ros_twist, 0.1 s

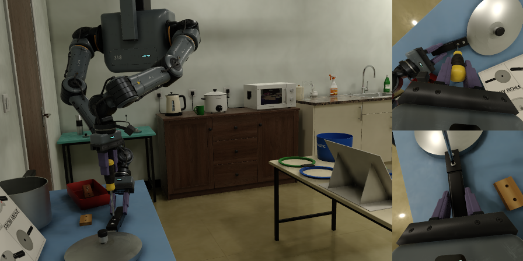R 526 75 35, 65 15 -74, 23 -97 0, 34. L 601 90 208, -1 0 -100, 96 -29 -1, 29. Base. Camera 1608 592 513, -96 -20 -17, -20 98 -4

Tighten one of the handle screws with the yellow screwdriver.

right_twist: {linear: {x: 0.000, y: 0.000, z: 0.000}, angular: {x: 0.00, y: 0.00, z: 0.00}}
right_gripper: {position: 0.000}
left_twist: {linear: {x: 0.000, y: 0.000, z: 0.000}, angular: {x: 0.01, y: 0.00, z: -2.25}}
left_gripper: {position: 0.000}
cmd_vel: {linear: {x: 0.000, y: 0.000}, angular: {z: 0.00}}
